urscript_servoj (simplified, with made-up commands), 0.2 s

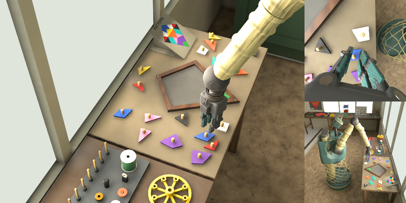R joints 153 -1 -1 130 2 -24 124, 562 -223 69, 0 0 -100, -80 59 0, 24. Torso joints 479. Base. Camera 523 787 1281, 16 -65 -74, -97 -23 -2
servoj([2.6782, -0.0185, -0.0115, 2.2643, 0.0418, -0.4119, 2.1658])
rq_move(201)
set_torso([0.479])
set_base([0.000, 0.000, 0.0000])

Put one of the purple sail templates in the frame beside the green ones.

servoj([2.6772, -0.0975, 0.0716, 2.2475, 0.1422, -0.4238, 2.2890])
set_base([0.000, 0.000, 0.0002])
